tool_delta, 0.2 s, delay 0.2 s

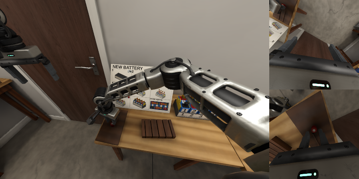R -134 480 257, 0 100 0, -93 0 38, 31. L -393 217 305, 0 100 0, -98 0 -17, 110. Base. Camera 539, 0 67 74, 100 0 0

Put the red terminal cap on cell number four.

R500499530500500500500 L500500500 B500500500
